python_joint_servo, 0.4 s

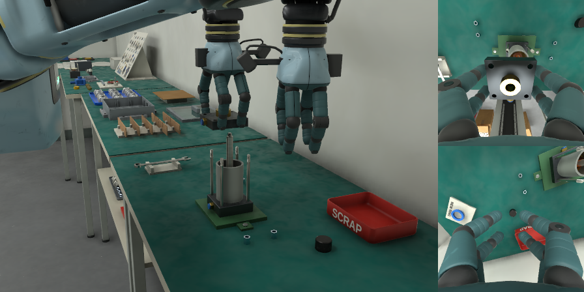R joints 114 51 -107 110 105 -87 -15, 446 -199 185, -1 0 -100, 34 94 0, 24, tips 19 -20 131, 19 20 131, -19 20 131, -19 -20 131. L joints 121 14 -111 101 -62 74 -12, 403 -10 184, 0 0 -100, 0 -100 0, 62, tips 18 38 130, 19 -40 131, -19 -40 131, -19 38 131. Torso joints 657. Base. Camera 120 -714 359, 35 89 -29, 93 -36 -1
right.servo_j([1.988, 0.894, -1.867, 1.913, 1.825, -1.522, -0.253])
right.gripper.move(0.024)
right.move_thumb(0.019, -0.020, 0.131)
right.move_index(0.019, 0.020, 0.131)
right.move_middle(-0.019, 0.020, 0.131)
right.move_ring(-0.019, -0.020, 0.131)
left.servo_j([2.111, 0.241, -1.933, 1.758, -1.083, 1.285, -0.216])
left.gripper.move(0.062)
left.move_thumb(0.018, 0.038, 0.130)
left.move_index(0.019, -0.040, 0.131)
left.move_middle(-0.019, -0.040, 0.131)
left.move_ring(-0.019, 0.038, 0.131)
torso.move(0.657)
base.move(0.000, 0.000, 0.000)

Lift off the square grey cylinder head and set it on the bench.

right.servo_j([1.968, 0.676, -1.830, 1.881, 1.864, -1.478, -0.077])
right.move_index(0.019, 0.019, 0.131)
right.move_ring(-0.019, -0.019, 0.131)
left.servo_j([2.221, 0.625, -2.021, 2.120, -1.141, 1.287, -0.253])
left.gripper.move(0.046)
left.move_thumb(0.018, 0.019, 0.127)
left.move_index(0.019, -0.010, 0.125)
left.move_middle(-0.019, -0.010, 0.125)
left.move_ring(-0.019, 0.011, 0.125)
